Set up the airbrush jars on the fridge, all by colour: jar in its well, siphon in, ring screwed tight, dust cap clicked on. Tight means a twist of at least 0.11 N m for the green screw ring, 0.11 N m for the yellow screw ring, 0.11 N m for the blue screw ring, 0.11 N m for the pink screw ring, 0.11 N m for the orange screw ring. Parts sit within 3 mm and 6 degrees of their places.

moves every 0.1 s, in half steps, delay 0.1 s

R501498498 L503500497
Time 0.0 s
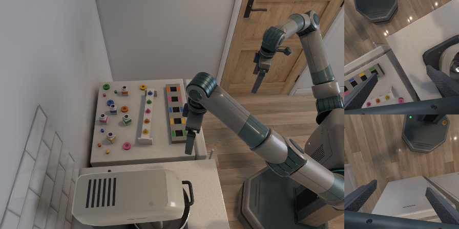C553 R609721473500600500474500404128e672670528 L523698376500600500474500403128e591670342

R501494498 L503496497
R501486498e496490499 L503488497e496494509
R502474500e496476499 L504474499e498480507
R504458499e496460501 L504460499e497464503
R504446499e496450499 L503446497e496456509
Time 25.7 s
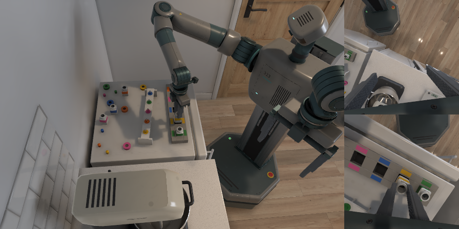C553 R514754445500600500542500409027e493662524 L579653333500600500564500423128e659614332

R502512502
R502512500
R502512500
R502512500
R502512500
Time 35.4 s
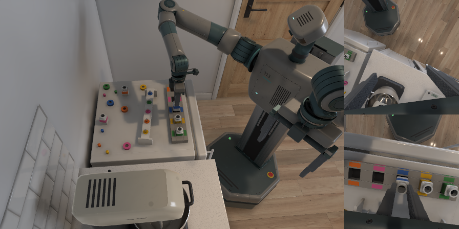C553 R512753464500600499510499401027e500671547 L579653333500600500564500423128e659614332

R502498500
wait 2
R504500500
R504502500500498500500
R504506500
R504510500
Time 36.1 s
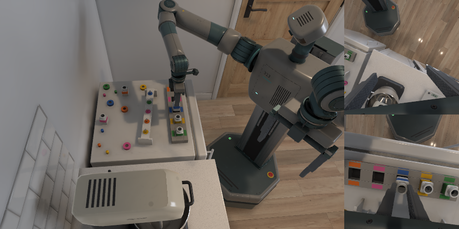C553 R512754464500600499511499401027e500671547 L579653333500600500564500423128e659614332

R504512500
R504512500
R502512500
R502512500
R502512500
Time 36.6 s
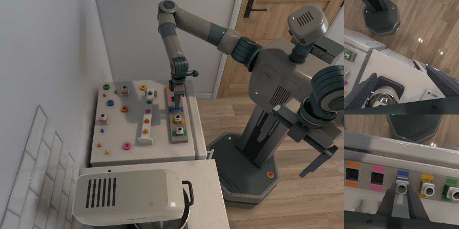C553 R512757464500600500511500401027e499672547 L579653333500600500564500423128e659614332

R502512500
R502512500
R502512500
R502512500
R502510500
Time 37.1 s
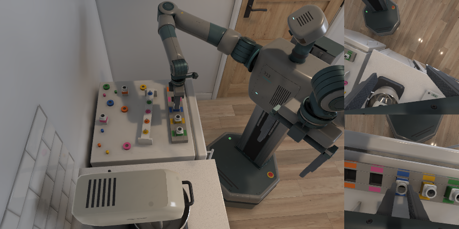C553 R512760464500600500511500401027e499673546 L579653333500600500564500423128e659614332

hold
hold
hold
R504500500500500500514
hold
hold
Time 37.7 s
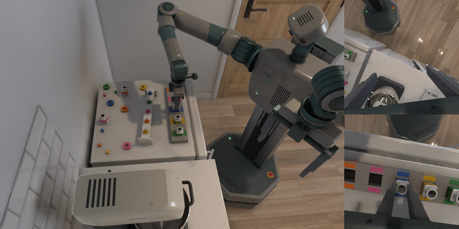C553 R512761464500600500511500401041e498674546 L579653333500600500564500423128e659614332

R502498502
R502490502
R502476500
R490460498e504480502
R468450493
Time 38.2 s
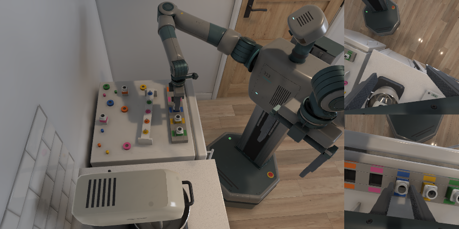C553 R512758464500600500511500401041e499673547 L579653333500600500564500423128e659614332

R438450489500502500500
R406456482
R382466478500504500504
R368476474500506500500e489484468
R364484476500506502500
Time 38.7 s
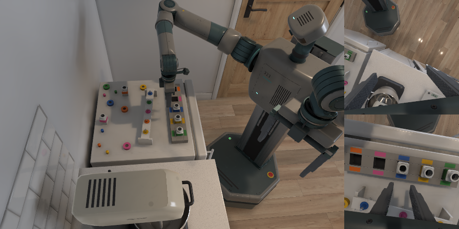C553 R492749461501600500509499400045e499670545 L579653333500600500564500423128e659614332

R364488476500506502500
R364490476500506502500
R364494474500506502500e477490436
R364498474500506504500
R362502474500506504500
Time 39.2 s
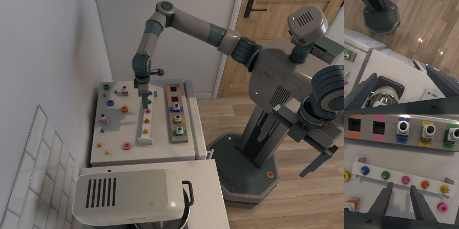C553 R463748455501600500505499400045e495668534 L579653333500600500564500423128e659614332

R364504474500506504500
R364506474500506504500
R364510476500506504500
R364516476500506504500
R372522476500506504500e478534370
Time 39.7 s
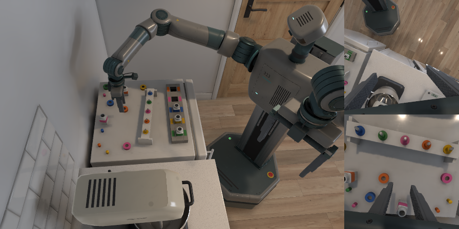C553 R436749451501600499501499400045e489671514 L579653333500600500564500423128e659614332

R384528476500506504500
R410530482
R442530489
R472524496
hold
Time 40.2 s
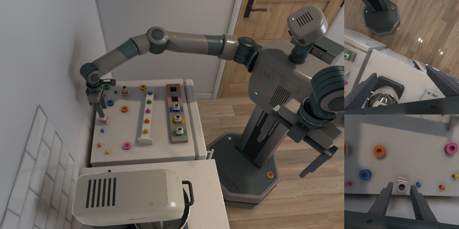C553 R416755447501600499498499400045e487679493 L578653333500600500564500423128e659614332

hold
hold
R502498500
hold
hold
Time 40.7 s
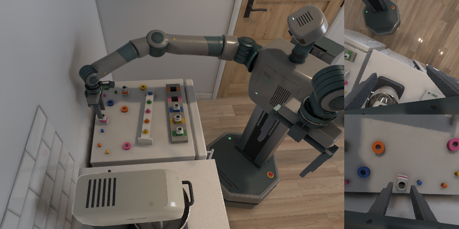C553 R415757447500600499498499400045e487679493 L579653333500600500564500423128e659614332

R504512500500502500500
R506524500
R506534500
R506532500
R504520500
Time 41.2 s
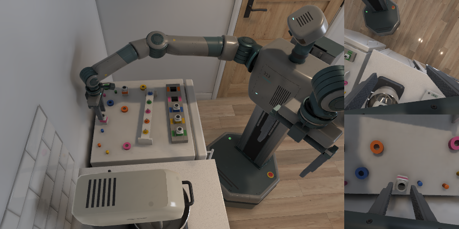C553 R415762447500600500497500400045e487682493 L579653333500600500564500423128e659614332

hold
hold
R504498500500500500472
hold
hold
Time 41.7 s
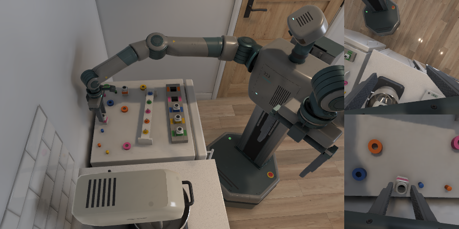C553 R415763447500600500497500400027e487683493 L579653333500600500564500423128e659614332

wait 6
R506498500
hold
hold
R504498502
hold
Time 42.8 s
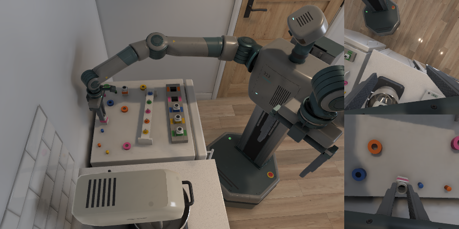C553 R415763446500600499497499400027e487683493 L579653333500600500564500423128e659614332

hold
R504484502
R510468504
R534446513500498500500
R560430523
R589428536500496500500
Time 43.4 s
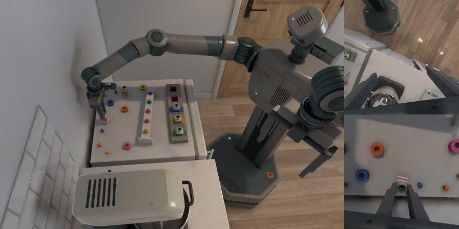C553 R419757448500600500497500400027e487677501 L578653333500600500564500423128e659614332

R607434544500494500500e518442618
R619444546500494498500
R623452546500494498500
R625458548500494496500
R625464548500492496500
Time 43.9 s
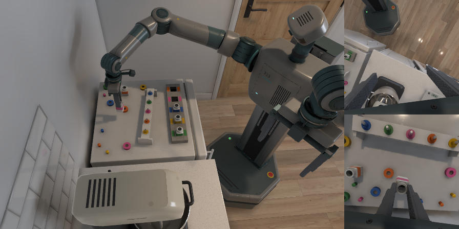C553 R445744458499600500502500400027e493667527 L579653333500600500564500423128e659614332

R627468550500492496500e532496593
R627472550500492498500e534500589
R629476550500492498500e535506583
R629480550502492498500e533514575
R629486550502492496500e533520571
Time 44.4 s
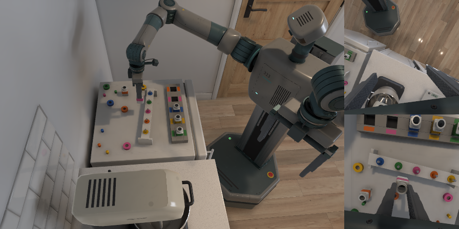C553 R469740468498600499507499400027e501668548 L579653333500600500564500423128e659614332

R629492550e533526567
R629500550500494496500e535530567
R629508550500492498500
R627522550500492498500
R619536548502492498500
